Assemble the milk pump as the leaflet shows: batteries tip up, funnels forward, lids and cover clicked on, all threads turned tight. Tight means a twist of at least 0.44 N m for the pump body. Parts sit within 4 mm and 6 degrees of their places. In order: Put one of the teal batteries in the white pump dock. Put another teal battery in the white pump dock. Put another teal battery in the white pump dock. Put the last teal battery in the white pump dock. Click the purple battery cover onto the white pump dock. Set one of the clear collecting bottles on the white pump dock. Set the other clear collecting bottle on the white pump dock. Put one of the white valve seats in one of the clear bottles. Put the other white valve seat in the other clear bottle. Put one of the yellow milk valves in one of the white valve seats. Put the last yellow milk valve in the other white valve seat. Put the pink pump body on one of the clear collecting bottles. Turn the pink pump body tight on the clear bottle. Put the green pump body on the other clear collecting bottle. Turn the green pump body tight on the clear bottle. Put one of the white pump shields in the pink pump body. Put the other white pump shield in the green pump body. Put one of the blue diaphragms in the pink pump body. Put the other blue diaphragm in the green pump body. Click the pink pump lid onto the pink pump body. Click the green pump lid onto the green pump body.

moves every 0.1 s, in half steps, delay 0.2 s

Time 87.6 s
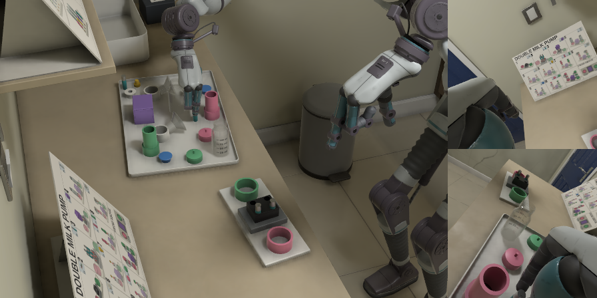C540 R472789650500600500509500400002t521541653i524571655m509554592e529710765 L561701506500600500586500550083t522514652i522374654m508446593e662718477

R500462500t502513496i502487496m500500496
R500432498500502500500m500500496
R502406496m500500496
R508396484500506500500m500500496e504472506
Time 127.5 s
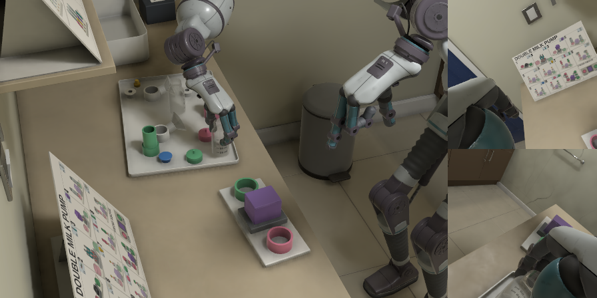C540 R491785614502600497557497418043t521526653i534589655m509590655e512714737 L561701506500600500586500550083t522514652i522374654m508446593e661719477

Rt502520496i499491498m499491497
R500496500t502521496i499490498m500490498
R500474500i499489498
R500450494
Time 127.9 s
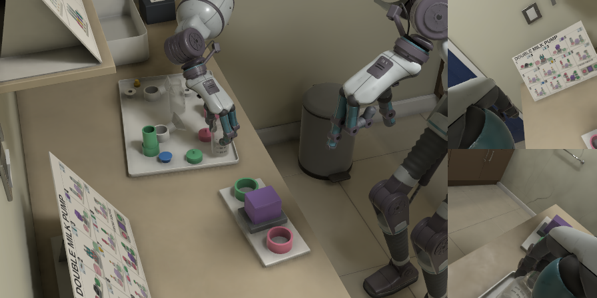C540 R491785614502600497557497418041t521527653i534587654m509588654e512714737 L560701505500600500586500550083t522514652i522374654m508446593e661719477

R510434472500498500500
R522430446500494500500e480474456
R530440424502492500500e474474438
R534454410502490500500e472480426
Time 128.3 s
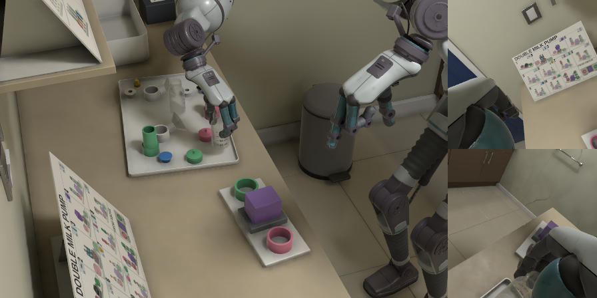C540 R492774610502600497558497419041t522526653i534587655m509588655e510710734 L561701506500600500586500550083t522514652i522374654m508446593e661719477

R538466406500488500500e472488416
R538470404498488500500e476488414
R538474404500490500500e480490412
R538474404500490500500e482490406
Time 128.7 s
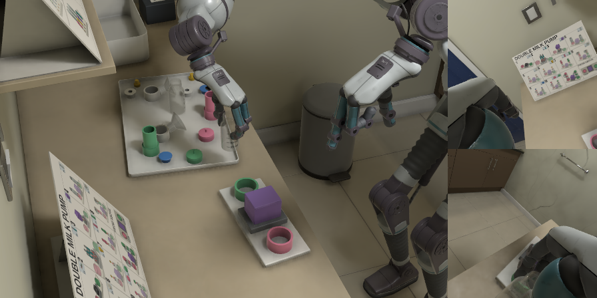C540 R500764591502600498565498424041t522526653i534587655m509588655e504706716 L560701505501600500586499550083t522514652i522374654m508446593e661719477

R540476404500490500500e486490404
R538476402498490500500e490490402
R538474402498488500500e496488404
R540478406500488500500e500492400
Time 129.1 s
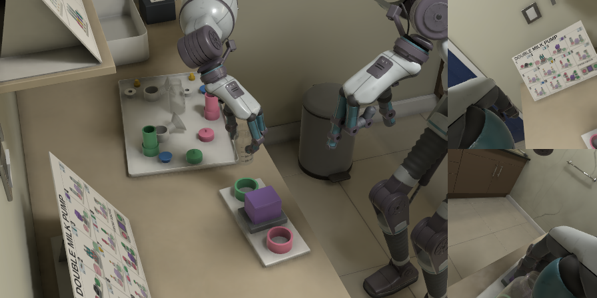C540 R509759570502600499570498429041t522526653i534587655m509588655e501703695 L560701506501600500586499550083t522514652i522374654m508446593e661719477

R538476404498490500500e504490400
R538480404498490500500e508492396
R538484402498490502500e514492396
R540496402500490502500e520500396
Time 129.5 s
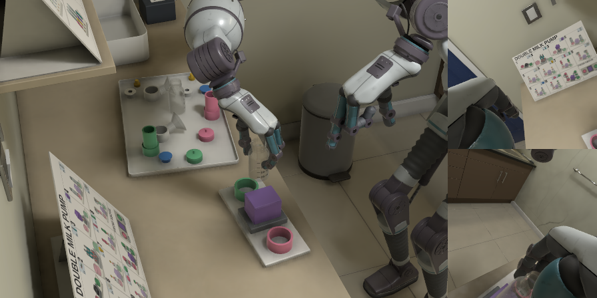C540 R517754549503600498576497435041t522526653i534587655m509588655e502702672 L561701506501600500586499550083t522514652i522374654m508446593e661719477

R536522412500490500500e522514404
R530552428498492500500e520528422
R516572456e514538456
R506578484498498502500e508540484
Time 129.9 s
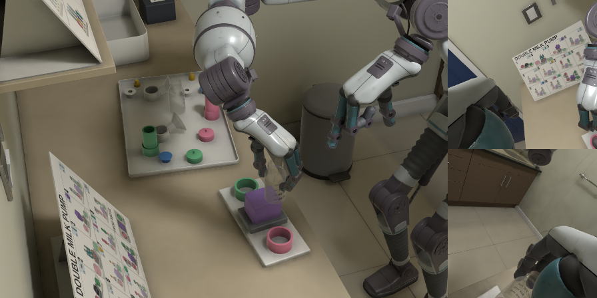C540 R525756529503600499581497441041t521526653i534587655m509588655e506704651 L561701505501600500586499550083t522514652i522374654m508446593e661719477

R500568500e502536498
R500550504e500528502
R500524502e500514504
R500506500e500502502
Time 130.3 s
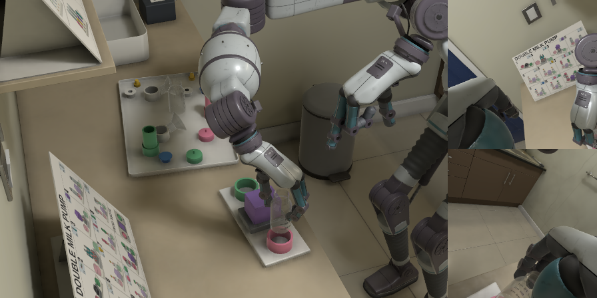C540 R527771525502600499582497443041t522526653i534587655m509588655e507712649 L560701506501600500586499550083t522514652i522374654m508446593e661719477

hold
hold
hold
R500504500
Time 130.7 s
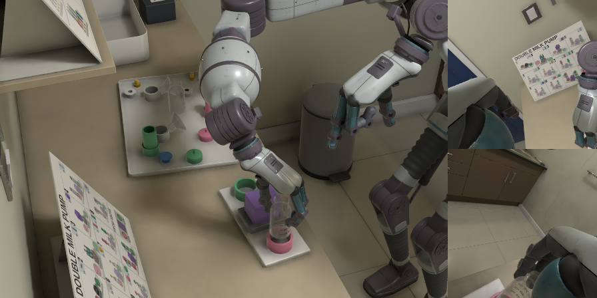C540 R527773525502600498582497443041t522526653i534587655m509588655e508712649 L561701505500600500586499550083t522514652i522374654m508446593e662719477

R502506500
R502508498498500502500
R502508498
R502510500
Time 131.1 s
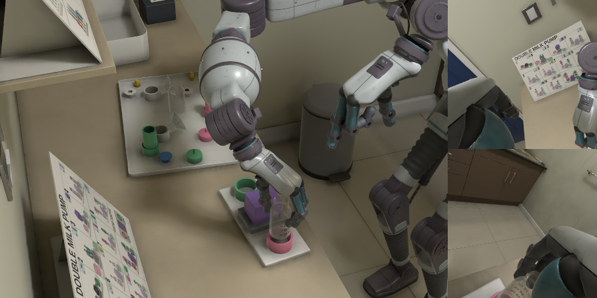C540 R527774525502600498582497442041t522526653i534587655m509588655e508713649 L560701505500600500586500550083t522514652i522374654m508446593e662719477

R502510500
R500510500
R500510500
R500512500
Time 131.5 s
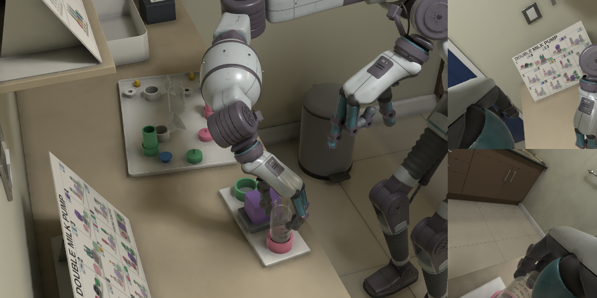C540 R527776525501600497582497443041t522526653i534587655m509588655e508714649 L560701506500600500586500550083t522514652i522374654m508446593e662719477

R500512500
R500510500
R500510500
R500512500
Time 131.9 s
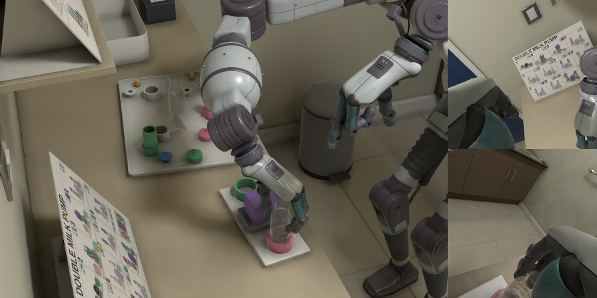C540 R527778525501600497582497443041t522526653i534587655m509588655e508716649 L560701505500600500586500550083t522514652i522374654m508446593e662719477

R500512500
R500510500
R500510500e500498500
R500510500
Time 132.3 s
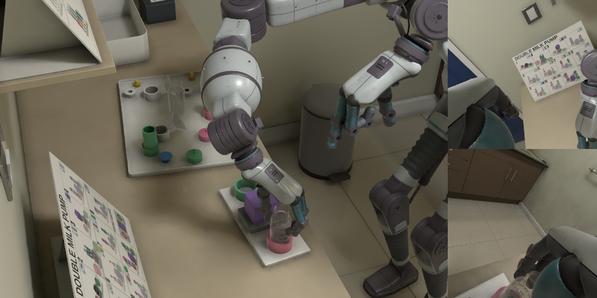C540 R527781525501600497582497443041t522526653i534587655m509588655e508717649 L560701505500600500586500550083t522514652i522374654m508446593e662719477

R500508502
R500506502
hold
hold
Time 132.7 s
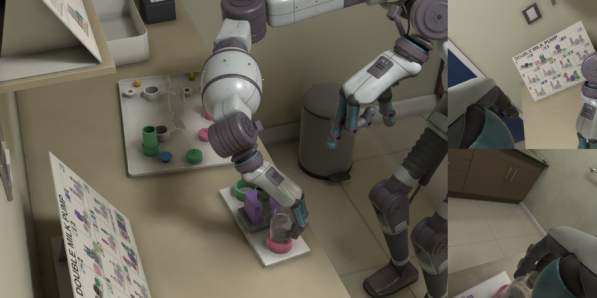C540 R527783525501600497582497443041t522526653i534587655m509588655e508717649 L561701505500600500586500550083t522514652i522374654m508446593e662719477

Rt502516497i498492499m500492498
Rt501505499i499497499m500497499
Rt500499500i501500500m500501500
Ri501501500
Ri500501500m500501500
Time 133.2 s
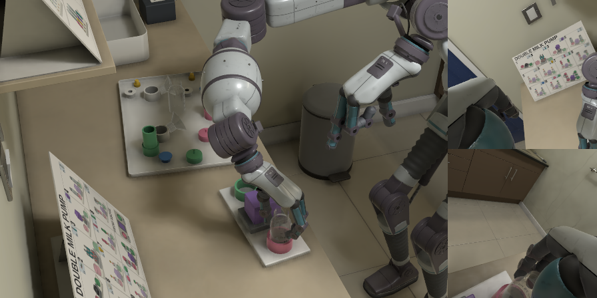C540 R527783525501600497582497443042t522525653i534587655m509588655e508717649 L561701505500600500586500550083t522514652i522374654m508446593e662719477

Rt500499500i500501500m500501500
Rt500498500i500503500m500503500
Rt500493500i500508500m500508500
Rt500493500i499509500m500508500
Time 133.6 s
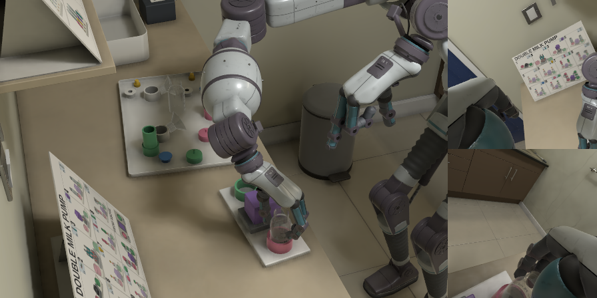C540 R527783525501600497582497443046t522523653i535589655m509591655e508717649 L560701506500600500586500550083t522514652i522374654m508446593e662719477

Rt500496500
hold
hold
R500496500
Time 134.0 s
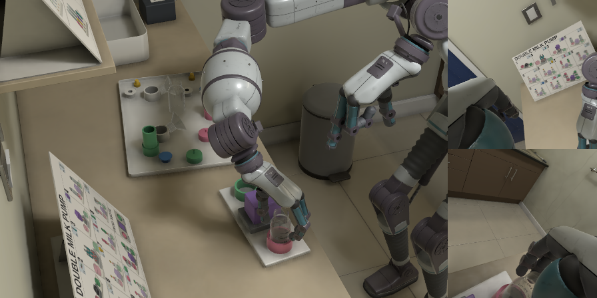C540 R527783525501600497582497443060t521518653i534598655m509598655e508717649 L560701506500600500586500550083t522514652i522374654m508446593e662719477

R500476500
R498450500
R494424510500502500500e492456512
R490412524500506500500e486446528
R476420548500510500500e480452558
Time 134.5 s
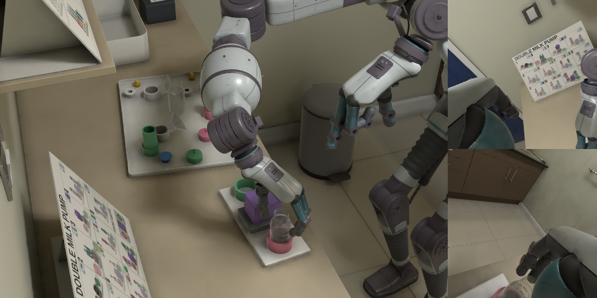C540 R527775525501600497582497442060t521518653i534598655m509598655e507712651 L560701505500600500586499550083t522514652i522374654m508446593e662719477

R466442574502516498500e478468584
R456462588500520498500e478476602
R452476594500520498500e482482608
R452492596502520498500e488492610
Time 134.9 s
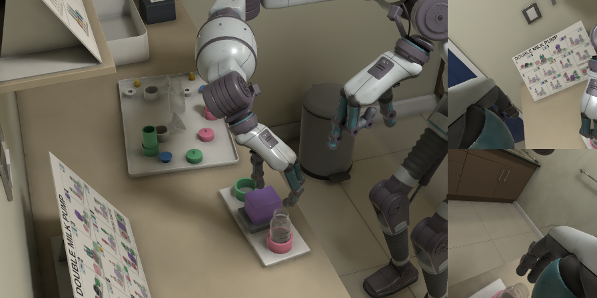C540 R521760537501600497576498435060t521518653i534598655m509599655e503703668 L561701505500600500586500550083t522514652i522374654m508446593e662718477

R452490594500520500500e494492610
R454494594500520500500e498494606
R454498596502520498500e504494606
R452496596502520498500e508494600
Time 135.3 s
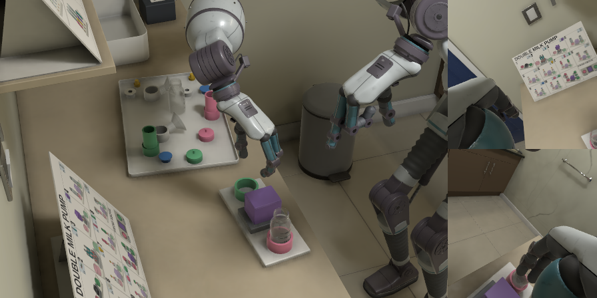C540 R511757558500600497565497424060t521518653i534598655m509599655e501702692 L560701505500600500586500550083t522514652i522374654m508446593e662719477

R452492594502520500500e514494602
R454498596502520500500e518498600
R452494594500520500500e522496596
R454498596500520498500e526498594
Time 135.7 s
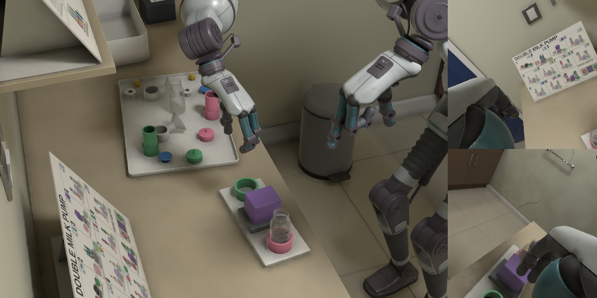C540 R500756579500600497552497415060t521518653i534598655m509599655e504701714 L560701506500600500586500550083t522514652i522374654m508446593e662719477

R454494594500522498500e528496586
R452494594502522500500e532498586
R452494594502520500500e534498580
R452494596502520500500
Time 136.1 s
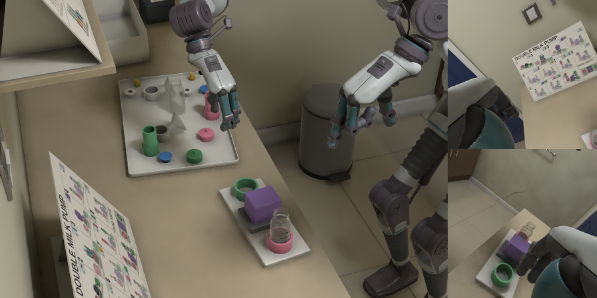C540 R490755599501600497538497408060t521518653i534598655m509599655e510700734 L560701506500600500586500550083t522514652i522374654m508446593e662719477

R454496596500520500500
R454498594500520500500
R452496594502520500500e538498562
R452494594502522500500e540492560
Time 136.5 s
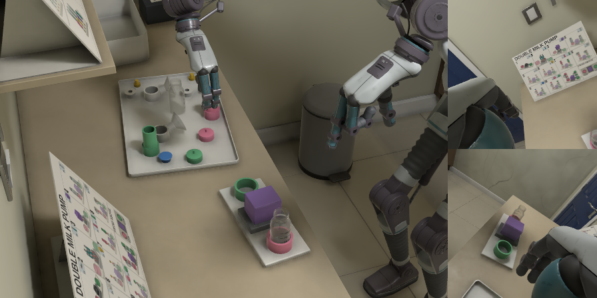C540 R480754620500600497523497403060t521518653i534598655m509599655e519702751 L561701505500600500586500550083t522514652i522374654m508446593e662718477

R452494594500522500500
R452496596500520500500
R454498596502520500500
R456502590502520500500
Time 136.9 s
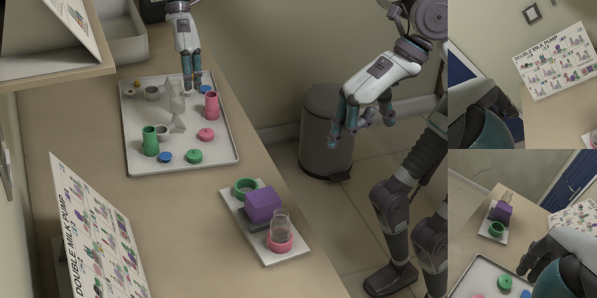C540 R469753641500600497507497400060t521518653i534598655m509599655e528701763 L561701505500600500586500550083t522514652i522374654m508446593e662719477

R458506582500518500500
R468516560500514500500
R482524536502508500500
R492520516
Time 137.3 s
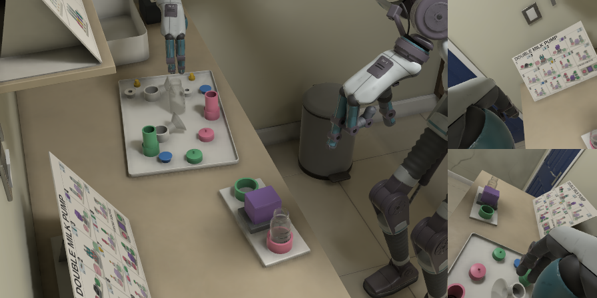C540 R460754660500600496493496400060t521518653i534598655m509599655e535703771 L560701506500600500586500550083t522514652i522374654m508446593e662719477

hold
R502500498500500500500
R502500498
R500504500t500499500
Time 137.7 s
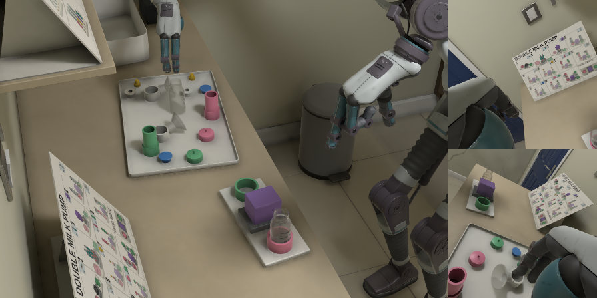C540 R458757663500600497491497400060t521518653i534598655m509599655e535704772 L560701505500600500586500550083t522514652i522374654m508446593e662719477

R498522500t500498500i500502500m500502500e500498500
R498546500
R498568500
R500584500
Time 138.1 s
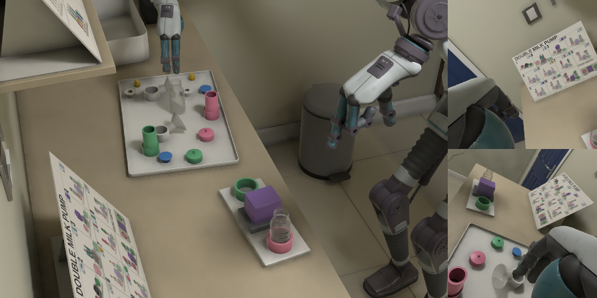C540 R458760663500600497491497400062t521517653i534599655m509599655e535704772 L561701506500600500586500550083t522514652i522374654m508446593e662718477

R500586502
R500582502e494510494
R500562500
R500536500
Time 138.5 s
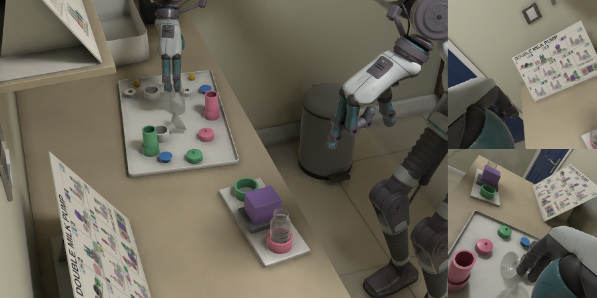C540 R458778663500600497491497400064t521516653i534600655m509600655e534707770 L560701505500600500586500550083t522514652i522374654m508446593e662719477

R502516500
hold
hold
hold
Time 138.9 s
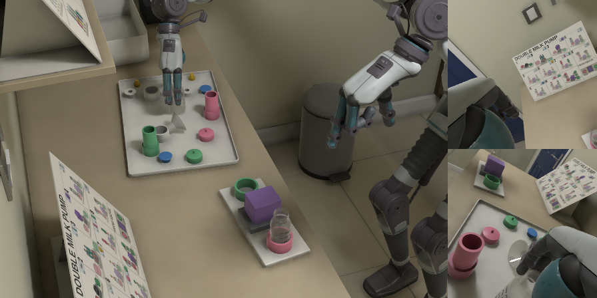C540 R458785663500600497491497400064t521516653i534600655m509600655e534708770 L560701505500600500586500550083t522514652i522374654m508446593e662719477

Rt500502500i500498500m500498500
Rt500506500i500495500m500494500
Rt500509500i500491500m500491500
Rt500511500i500489500m500489500
Rt500510500i500494500m500494500
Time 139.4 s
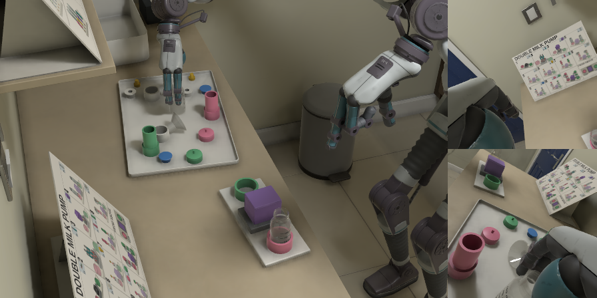C540 R458785663500600497491497400054t522521653i534595655m509595655e534708770 L560701505500600500586500550083t522514652i522374654m508446593e662719477

Rt500503500i500495500m500494500
Rm500497499
Rt501509498i499493499m499493498
Rt501519496i499491498m499491497
